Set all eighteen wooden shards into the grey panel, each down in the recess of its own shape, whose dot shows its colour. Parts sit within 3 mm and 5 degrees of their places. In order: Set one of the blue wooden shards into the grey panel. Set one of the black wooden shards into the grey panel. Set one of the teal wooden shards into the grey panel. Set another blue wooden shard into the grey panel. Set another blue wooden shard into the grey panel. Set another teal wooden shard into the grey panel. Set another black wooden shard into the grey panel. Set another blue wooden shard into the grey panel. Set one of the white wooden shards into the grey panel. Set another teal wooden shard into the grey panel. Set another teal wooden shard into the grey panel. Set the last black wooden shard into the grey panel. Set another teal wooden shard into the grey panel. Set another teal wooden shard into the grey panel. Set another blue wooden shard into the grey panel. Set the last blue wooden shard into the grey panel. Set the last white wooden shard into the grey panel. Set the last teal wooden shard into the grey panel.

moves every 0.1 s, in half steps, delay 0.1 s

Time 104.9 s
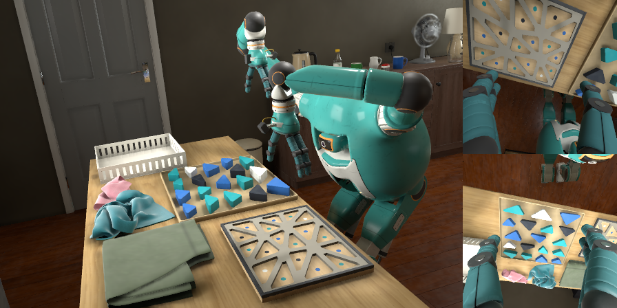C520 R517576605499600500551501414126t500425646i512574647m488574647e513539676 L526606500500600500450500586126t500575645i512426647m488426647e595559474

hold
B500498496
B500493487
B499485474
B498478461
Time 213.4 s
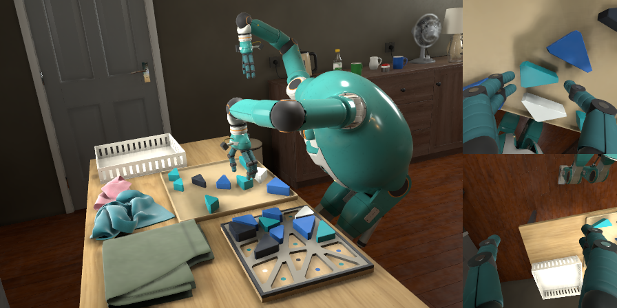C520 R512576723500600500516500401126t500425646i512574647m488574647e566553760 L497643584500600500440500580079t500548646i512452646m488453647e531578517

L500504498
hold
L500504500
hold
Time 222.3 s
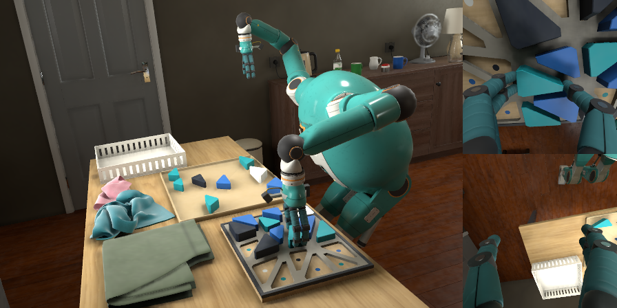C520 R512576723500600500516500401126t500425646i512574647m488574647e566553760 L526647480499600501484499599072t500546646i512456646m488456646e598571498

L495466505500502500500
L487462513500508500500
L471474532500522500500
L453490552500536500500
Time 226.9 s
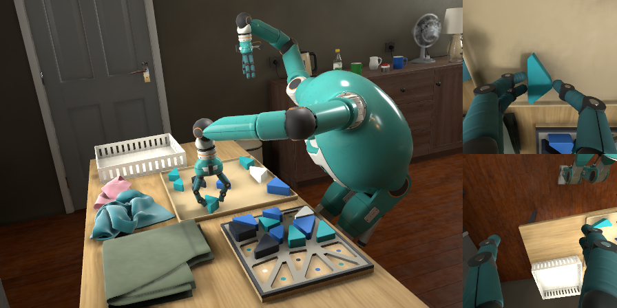C520 R512576723500600500516500401126t500425646i512574647m488574647e566553760 L470649544500600500598500522039t500528645i512472646m488473647e537582511

Lt500495500i500505500m500505500
Lt500501500m500500499
Lt500498499i500501499m500502499
Lt500494498i500503499m500504499
Lt500489498i500505499m500507499
Lt500490498i500506499
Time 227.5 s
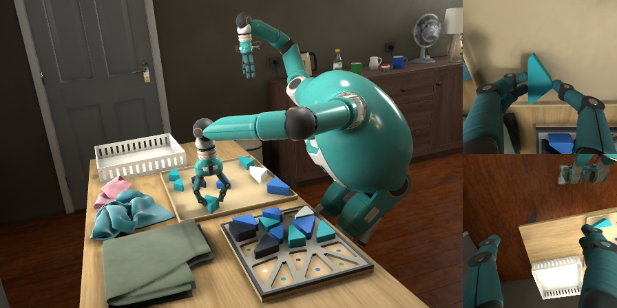C520 R512576723500600500516500401126t500425646i512574647m488574647e566553760 L470649544500600500598500522036t500527645i512474646m488474646e537582511

L500496500
L500490500i500507498m500507498
L500480500
L500468500
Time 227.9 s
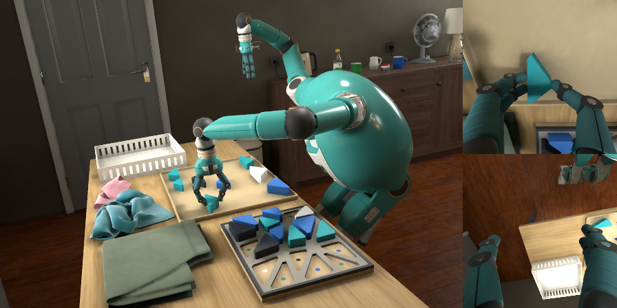C520 R512576723500600500516500401126t500425646i512574647m488574647e566553760 L470647544500600500598500522035t500526645i512474647m488474647e537582511

L500466500
L500470502
L500482502
L500492500
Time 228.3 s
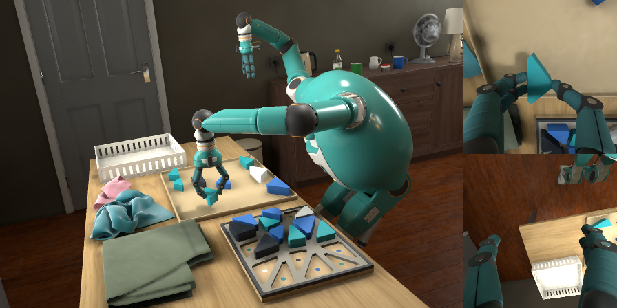C520 R512576723500600500516500401126t500425646i512574647m488574647e566553760 L470641544500600500598500522035t500526645i512475646m488475646e537580511

hold
hold
hold
L501492496500496500500
L504484491500490500500
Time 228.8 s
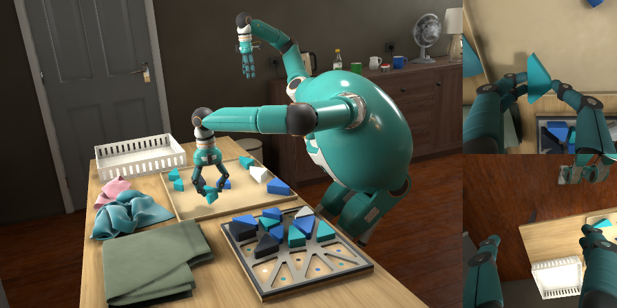C520 R512576723500600500516500401126t500425646i512574647m488574647e566553760 L470640544500600500598500522035t500526645i512475646m488475646e537579511

L509482475500474500500
L515484459500458500500
L520490446500442500500e534488480
L524496437500432500500e536488479
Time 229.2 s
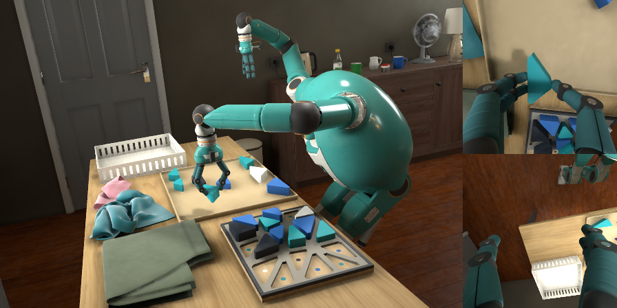C520 R512576723500600500516500401126t500425646i512574647m488574647e566553760 L472637539500600500592500540035t500526645i512475646m488475646e541578509

L525500430500426500500e538492479
L525500430500426500500
L525498430500426500500
L526500430500426500500
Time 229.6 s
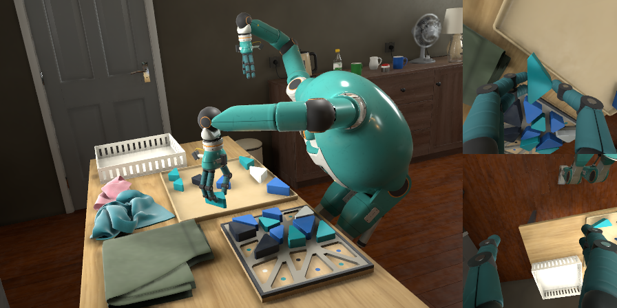C520 R512575723500600500516500401126t500425646i512574647m488574647e566553760 L477636524500600500557500582035t500526645i512475646m488475646e549576504

L527500432500426500500
L525500432500426500500
L525500430500426500500
L526500430500426500500
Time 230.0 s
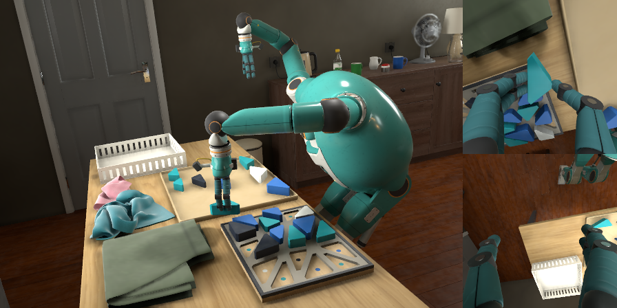C520 R512576723500600500516500401126t500425646i512574647m488574647e566553760 L483636507500600500497500600034t500526645i512475646m488475646e559576500

L527500432498426500500
L525500432498424500500
L525500430500426500500
L525500430500426500500e516496496
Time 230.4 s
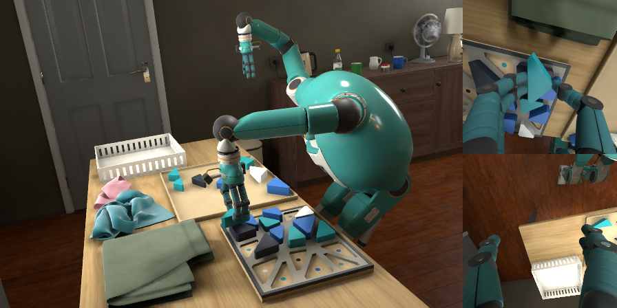C520 R512576723500600500516500401126t500425646i512574647m488574647e566553760 L489636492500600500443500582034t500526645i512475646m488475646e565576498

L522502437498432500500e512496497
L520504444498440500500e510498498
L515512461500456500500
L510518475500474500500
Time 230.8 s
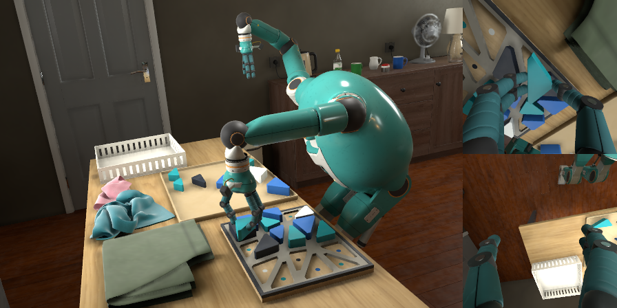C520 R512575723500600500516500401126t500425646i512574647m488574647e566553760 L493637480500600500413500549034t500526645i512475646m488475646e566576498

L505520488500488500500
L501520498
L500514500
L498506500
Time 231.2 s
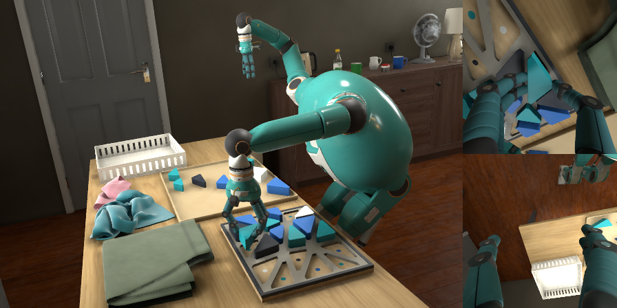C520 R512576723500600500516500401126t500425646i512574647m488574647e566553760 L495641477500600500407500537034t500526645i512475646m488475646e567577497

hold
hold
L500500500
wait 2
L500504500
L500506502500498500500
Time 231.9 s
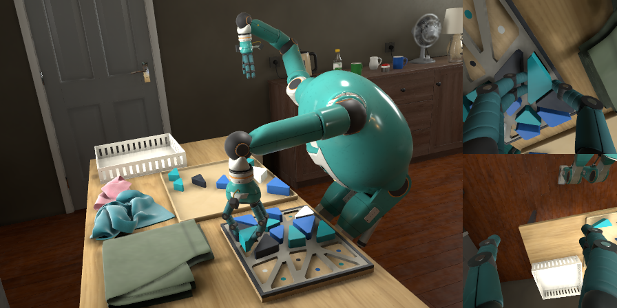C520 R512576723500600500516500401126t500425646i512574647m488574647e566553760 L495642477500600500407500538034t500526645i512475646m488475646e567577497

L500510502
L500512500
L500510500
L500508500
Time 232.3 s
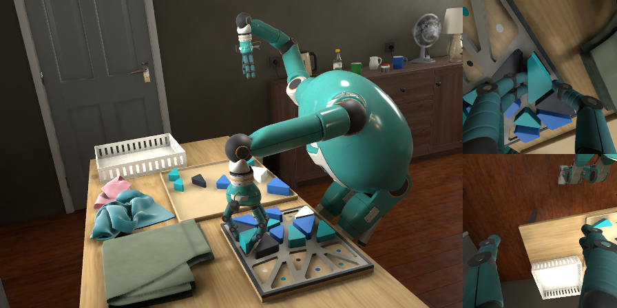C520 R512576723500600500516500401126t500425646i512574647m488574647e566553760 L495644477500600500407500537034t500526645i512475646m488475646e566577497

L500508500
L500508500
L500506500
L500504502
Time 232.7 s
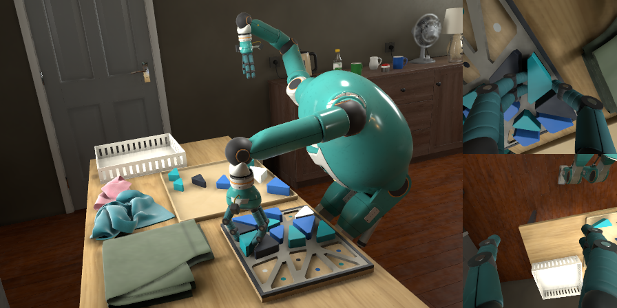C520 R512576723500600500516500401126t500425646i512574647m488574647e566553760 L495646477500600500407500537034t500526645i512475646m488475646e566578497

hold
L500500500
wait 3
Lt500496499i500503500m500503500
L500498500t500501500i500501500m500501500
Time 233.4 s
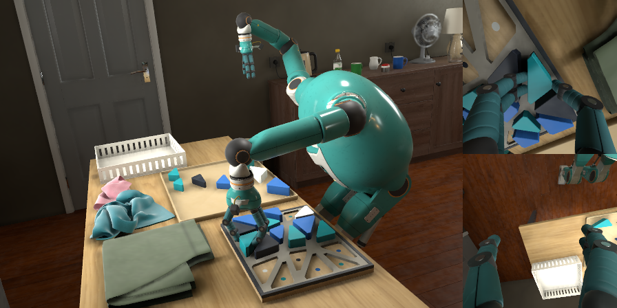C520 R512576723500600500516500401126t500425646i512574647m488574647e566553760 L495646477500600500407500537035t500526646i512475646m488475646e566578497

Lt500502500i500498500m500498500
L500494500t500502500i500498500m500498500
L500488500i500498500
L500480502
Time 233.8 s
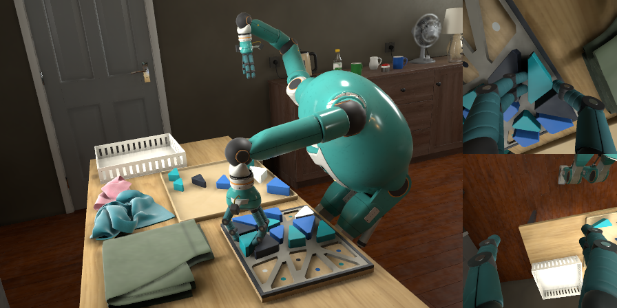C520 R512576723500600500516500401126t500425646i512574647m488574647e566553760 L495645477500600500407500537039t500529646i512473647m488473647e566578497

L496474511500498500500t500501500
L490474527500496500500
L480484556500492500500i500499500m500499500
L470494583500488500500
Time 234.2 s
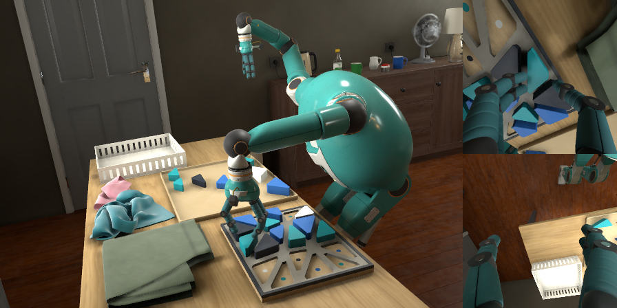C520 R512575723500600500516500401126t500425646i512574647m488574647e566553760 L493640481500600500406500535040t500530646i512472647m488472647e566576498

L464498601500484500500
L462500610500482500500e466494512
L461502614502482500500e457492516
L462500616502482500500
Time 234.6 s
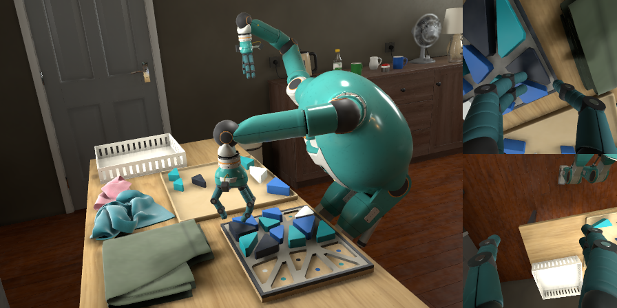C520 R512576723500600500516500401126t500425646i512574647m488574647e566553760 L487640501500600500403500525041t500530646i512472647m488472647e562576499

L461500614500482500500
L461500614500482500500
L461500614502482500500
L461500614502482500500
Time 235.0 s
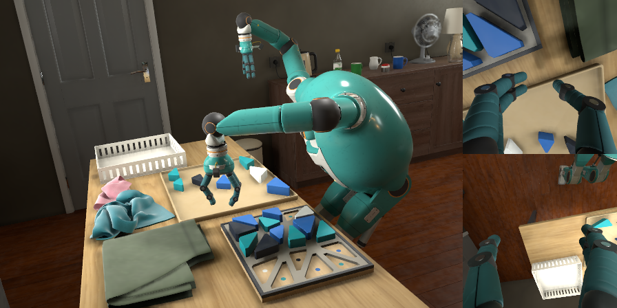C520 R512576723500600500516500401126t500425646i512574647m488574647e566553760 L477640529500600500400500509041t500530646i512472647m488472647e546576506

L463500614502484500500e433496547
L461500614500484502500e432496553
L461500614500482502500e434496559
L463500614502482500500
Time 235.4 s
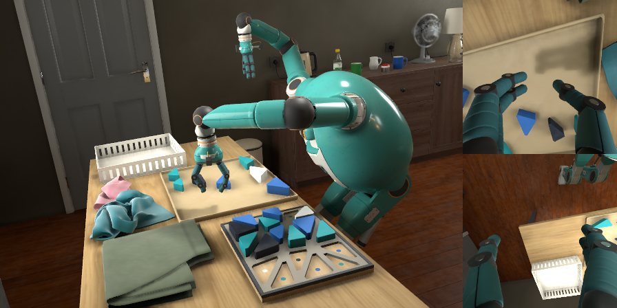C520 R512576723500600500516500401126t500425646i512574647m488574647e566553760 L468640555500600500400500496041t500530646i512472647m488472647e531575518

L463500614502482500500
L461500614500482500500
L461500614500482500500
L464502609500484502500
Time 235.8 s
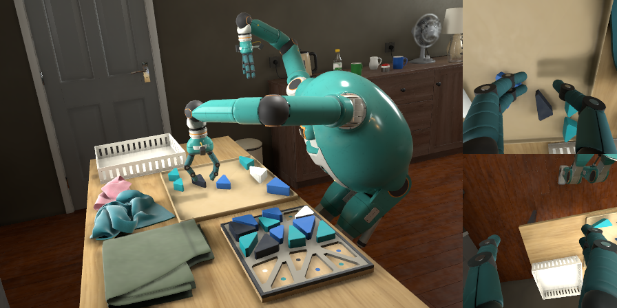C520 R512576723500600500516500401126t500425646i512574647m488574647e566553760 L460640580501600500402501482041t500530646i512472647m488472647e517577536

L469506594500486502500
L475508576500488502500
L482510547
L491510525500498502500
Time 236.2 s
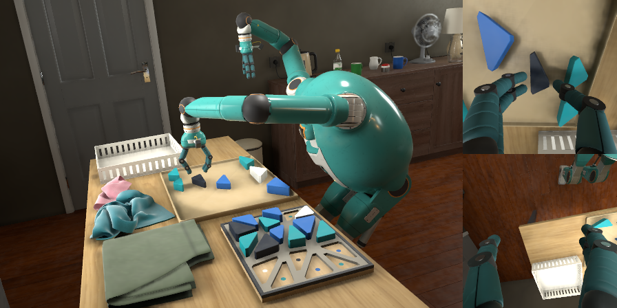C520 R512576723500600500516500401126t500425646i512574647m488574647e566553760 L454641599500600500404500473041t500530646i512472647m488472647e510579550

L497508507500498500500
hold
hold
hold
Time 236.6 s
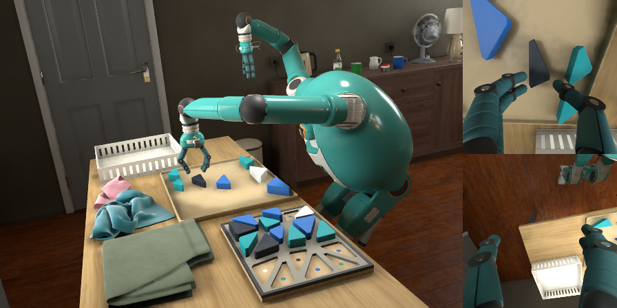C520 R512576723500600500516500401126t500425646i512574647m488574647e566553760 L453642601500600500404500472041t500530646i512472647m488472647e509579551

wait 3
L500504500t500504500i500496500m500496500
L500508502
L500512502
L502516500
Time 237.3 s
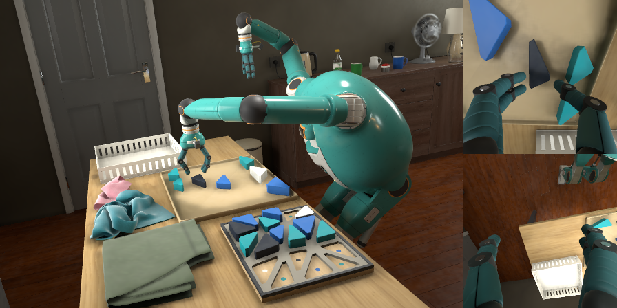C520 R512576723500600500516500401126t500425646i512574647m488574647e566553760 L453644601500600500404500472047t500533646i512469647m488469647e509580551

L502522500
L500526500
L500524500
L500518500
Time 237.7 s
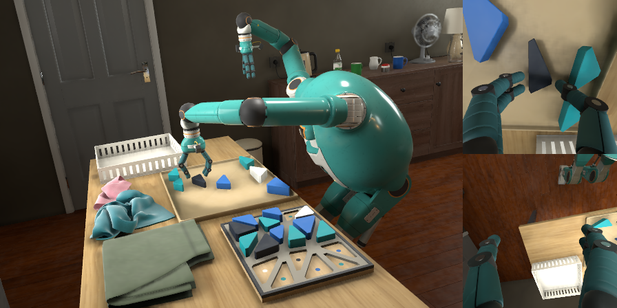C520 R512576723500600500516500401126t500425646i512574647m488574647e566553760 L453649601500600500404500472048t500533646i512468647m488468647e509583551

L500510500
hold
hold
L500500500
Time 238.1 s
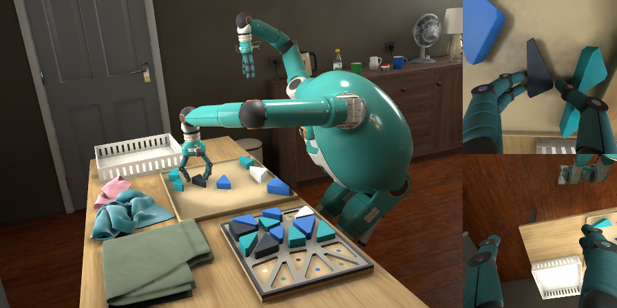C520 R512576723500600500516500401126t500425646i512574647m488574647e566553760 L453650601500600500404500472048t500533646i512468647m488468647e509583551

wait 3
Lt500495500i500505500m500505500
hold
Lt500495500i500505500m500505500
Lt500495500i500505500m500505500
Lt500495500i500505500m500505500
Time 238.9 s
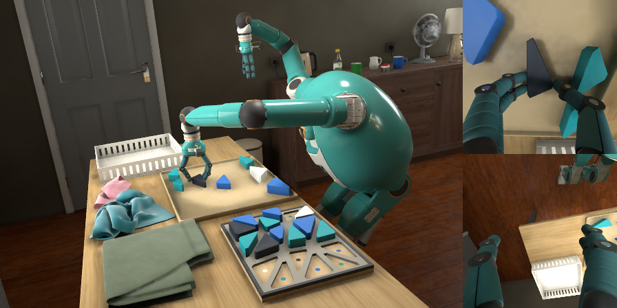C520 R512576723500600500516500401126t500425646i512574647m488574647e566553760 L453650601500600500404500472038t500528646i512473647m488473647e509583551

Lt500499500i500501500m500501500
Lt500496499i500503499m500503499
Lt500492497i500505498m500505498
Lt500490497i500507498m500507498
hold
L500496500i500507499m500507499
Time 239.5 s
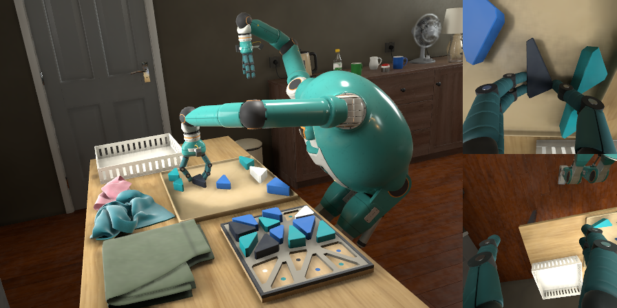C520 R512576723500600500516500401126t500425646i512574647m488574647e566553760 L453650601500600500404500472036t500527645i512474646m488474646e509583551

L500488500
L500476500e504482499
L500466500e506474499
L500462500
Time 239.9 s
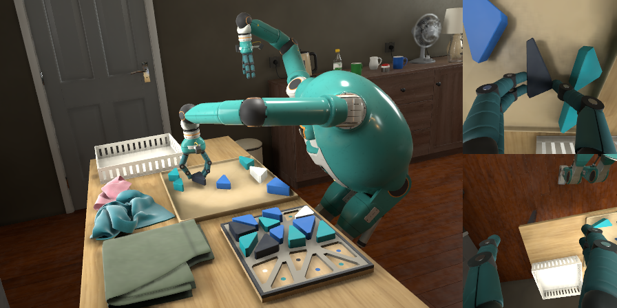C520 R512575723500600500516500401126t500425646i512574647m488574647e566553760 L453646601500600500404500472036t500527645i512474647m488474647e509580551

L500468500500500500500
L498478500
hold
hold
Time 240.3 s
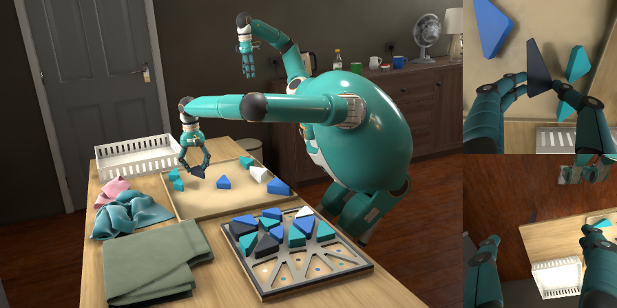C520 R512576723500600500516500401126t500425646i512574647m488574647e566553760 L453641601500600500404500472036t500527645i512474647m488474647e510578551

hold
L505494495
L508488484500502500500
L521486460500506500500
L536488434500510500500
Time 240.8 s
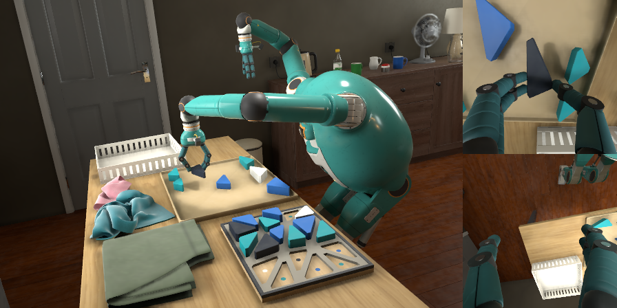C520 R512576723500600500516500401126t500425646i512574647m488574647e566553760 L454640599500600500404500472036t500527645i512474647m488474647e510577550

L546494409500512500500
L555498392500514500500
L561500385500516498500
L561500385500516498500
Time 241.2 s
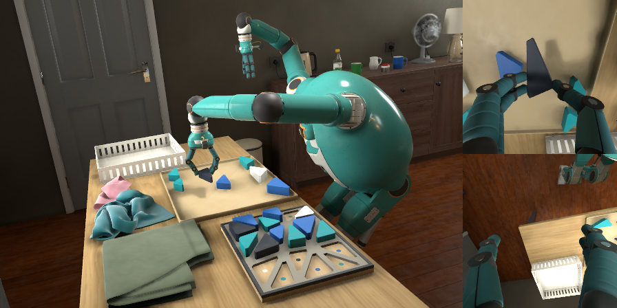C520 R512576723500600500516500401126t500425646i512574647m488574647e566553760 L466638577499600500402499483036t500527645i512474647m488474647e524575525

L559500387500516498500
L561500385500516498500e587494426
L561500385500516498500e591490435
L561500385500516498500
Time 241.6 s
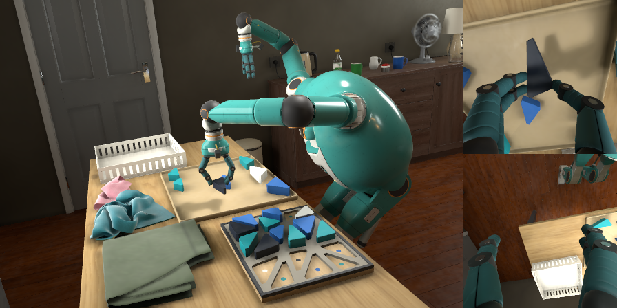C520 R512576723500600500516500401126t500425646i512574647m488574647e566553760 L477638555499600500400499493036t500527645i512474647m488474647e539574511

L561500385500516498500
L561500385500516500500
L559500387500516500500
L561500385500516498500
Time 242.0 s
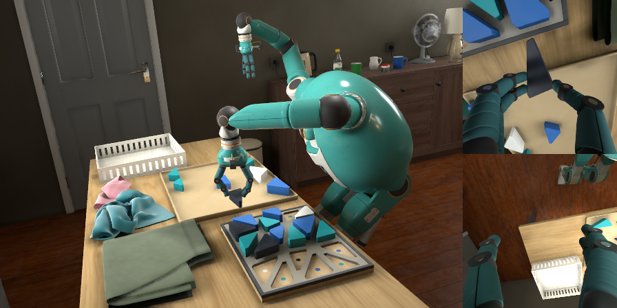C520 R512576723500600500516500401126t500425646i512574647m488574647e566553760 L491638529500600500400500506036t500527645i512474647m488474647e560574500

L561500385498516499500
L561500385498516500500
L561500385500516500500
L561500385500516498500
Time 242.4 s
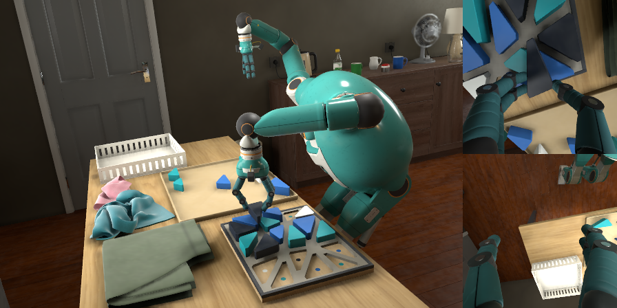C520 R512576723500600500516500401126t500425646i512574647m488574647e566553760 L506638501500600501402499519036t500527645i512474647m488474647e583573496

L561500385498518499500
L559500387498516500500
L555500396498514500500e531502501
L547504413500514498500e516506500
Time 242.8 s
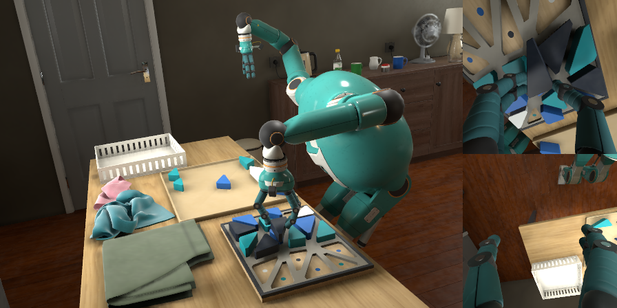C520 R512576723500600500516500401126t500425646i512574647m488574647e566553760 L520639476500600501405500531036t500527645i512474647m488474647e592573496

L532512437500510498500
L520518464
L507518486498502500500
L503518495
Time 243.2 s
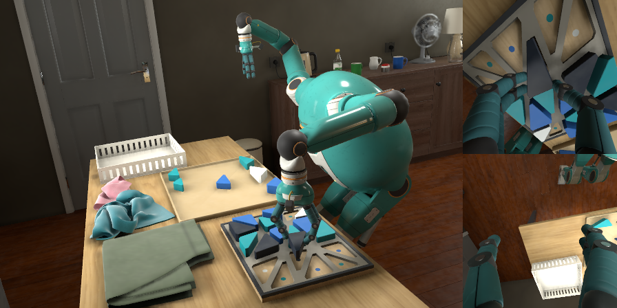C520 R512576723500600500516500401126t500425646i512574647m488574647e566553760 L526641464500600501407500537036t500527645i512474647m488474647e593573496

L500514500
L498508500
hold
hold
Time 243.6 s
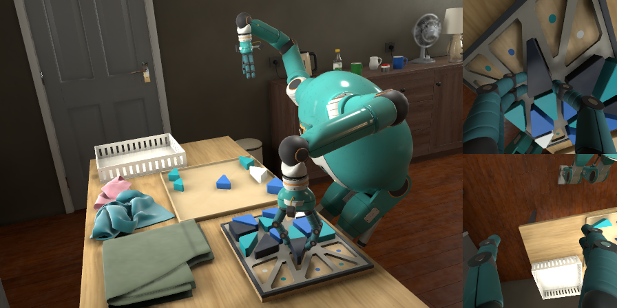C520 R512576723500600500516500401126t500425646i512574647m488574647e566553760 L526644464500600500407500537036t500527645i512474647m488474647e592573496

hold
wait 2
L500504500
L498508500
L498510500
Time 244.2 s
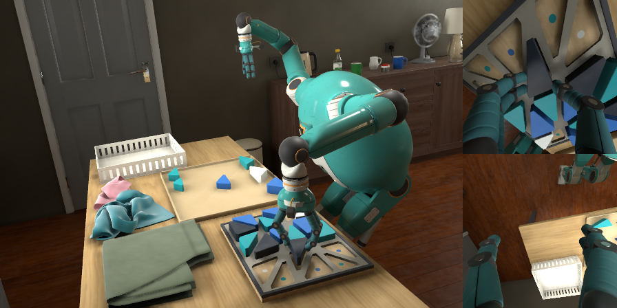C520 R512576723500600500516500401126t500425646i512574647m488574647e566553760 L526645464500600500407500537036t500527645i512474647m488474647e592573496

L498512500i500508498m500508498
L498512500
L500512500
L500512500
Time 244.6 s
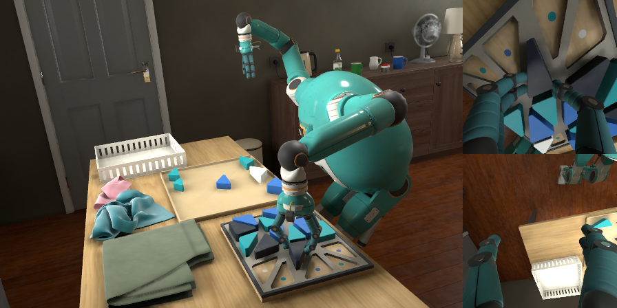C520 R512576723500600500516500401126t500425646i512574647m488574647e566553760 L525647464500600500407500537036t500527645i512474647m488474647e591573496

L500510500
L500506500
L500504500
hold
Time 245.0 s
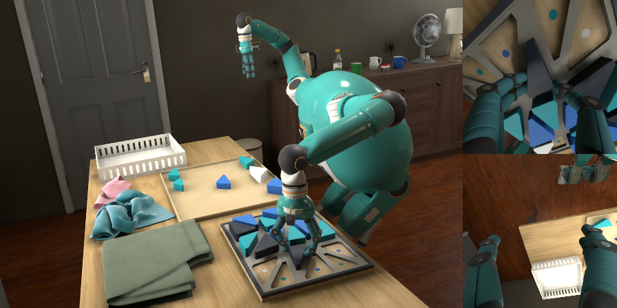C520 R512576723500600500516500401126t500425646i512574647m488574647e566553760 L525649464500600500407500537036t500527645i512474647m488474647e591574496

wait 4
Lt500496499i500504499m500504499
L500500500t500499500i500501500m500501500
L500498500t500501500i500498500m500498500
L500496500t500503500i500497500m500497500
L500488500t500504500i500496500m500496500
L500478500
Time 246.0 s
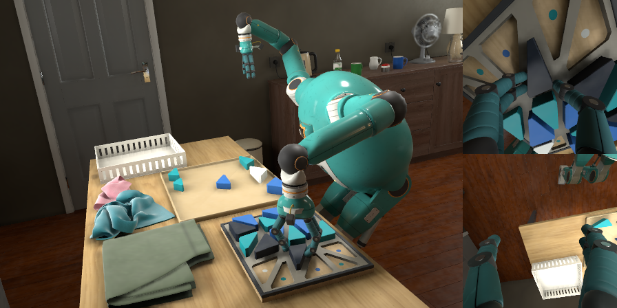C520 R512576723500600500516500401126t500425646i512574647m488574647e566553760 L525648464500600500407500537042t500530646i512471647m488471647e591573496

L497464505i500497500
L491458514500498500500
L474470537500496500500i500499500m500499500
L457488560500492500500
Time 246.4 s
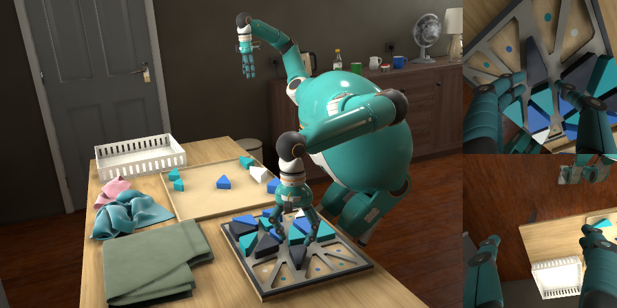C520 R512575723500600500516500401126t500425646i512574647m488574647e566553760 L523640468500600500406500535046t500532646i512469647m488469647e592573496

L439498582500488500500
L429500599500486500500
L423500607500486500500
L423502609502486500500
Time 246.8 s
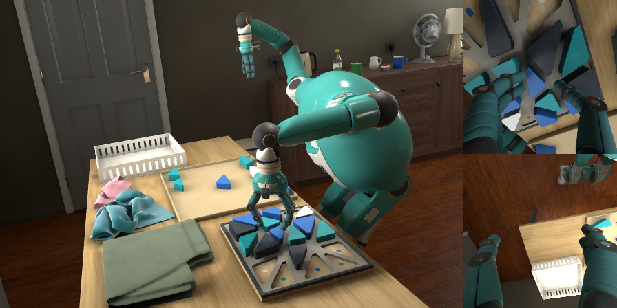C520 R512576723500600500516500401126t500425646i512574647m488574647e566553760 L508640488500600499403500526046t500532646i512469647m488469647e582574496

L422502611502486500500e424502508
L421500609500486502500e417500514
L421498609500484502500e414498520
L425502608502484500500
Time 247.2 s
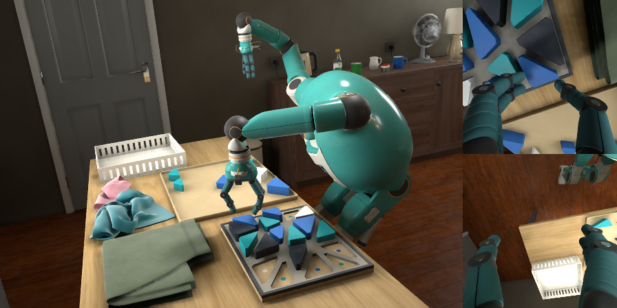C520 R512576723500600500516500401126t500425646i512574647m488574647e566553760 L493640510500600500401500517046t500532646i512469647m488469647e569574498

L423498609502486500500
L423500609500486500500
L423500609500486502500
L423500609500486502500
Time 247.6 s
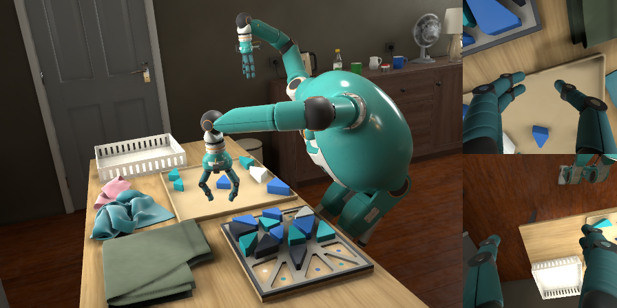C520 R512576723500600500516500401126t500425646i512574647m488574647e566553760 L476640534501600500400501506046t500532646i512469647m488469647e548575505

L425500608500484502500e408504571
L423500609500484500500e413502582
L423500609500486500500e419504591
L423500609500486502500e421510601
